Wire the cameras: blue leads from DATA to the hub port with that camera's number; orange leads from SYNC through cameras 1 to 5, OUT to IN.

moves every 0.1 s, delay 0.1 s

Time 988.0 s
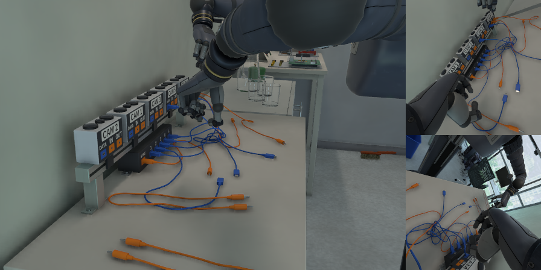C518 R507547538478597487550499413009t517530607i518564608m506543574r490540567l478539560e573505596 L504561451501600503562501422011t517472606i517434608m506456574r491460566l479461560e531499352

R542508495505475491500i500500499e496497498 L504500484496514504500
R541509495506474491500 L504501484497514505500r499500500
R539510495507474491500 L504501484497514505500
R538512495508473492500 L505501484497514505500
R537514496509473493500 L505500484498514505500
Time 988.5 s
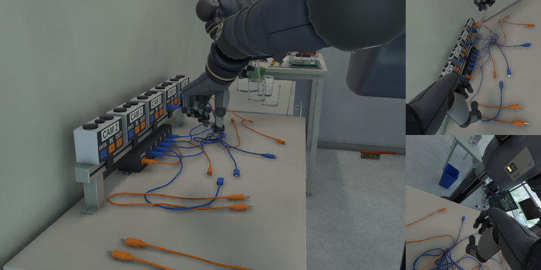C518 R529552536498600493584498445009t517530607i518564608m506543575r490540567l478539560e571505594 L506561443492600497540501408011t517472606i517434608m507456574r490460566l479461560e540499346

R537516497510473494500e492501495 L505501484498514505500
R536517497510473495500e490495494 L505501484498514506500
R534519497510473496500e486485492 L505501485498514506500
R532522497510473497500e482485488 L505501484499515506500
R530526498510474498500e480488485 L505501484499515506500
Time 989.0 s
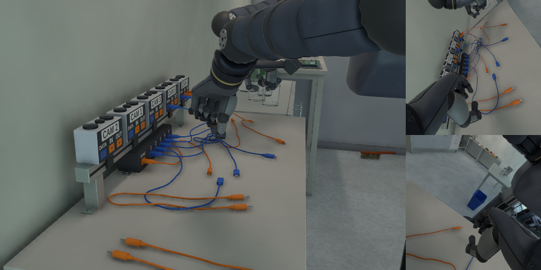C518 R548563536504599513600497492009t517530607i518564608m506543575r490540567l478539560e565501590 L508562434481598498515501401011t517472606i517434608m507456574r490460566l479461560e551499340

R529529499510474499500e479496483 L505502484499514506500
R526534500510475500500 L505503485499514505500
R523538500509477501500 L505502486500515506500
R518542499508480502500 L504501487500515506500
R513544499506483502500 L503501488500513505500
